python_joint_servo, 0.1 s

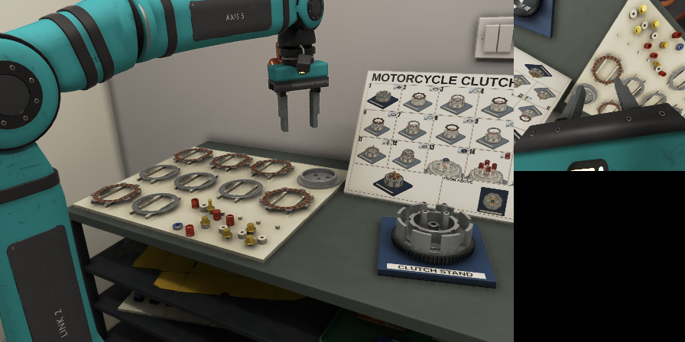R joints 22 -5 95 0 91 -59, 559 -203 1062, 0 0 -100, -59 81 0, 53. Camera -292 -443 1312, 86 35 -37, 35 -94 -6
arm.servo_j([0.388, -0.095, 1.655, 0.000, 1.584, -1.022])
arm.gripper.move(0.053)

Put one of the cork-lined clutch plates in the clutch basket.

arm.servo_j([0.371, -0.099, 1.741, -0.001, 1.502, -1.232])
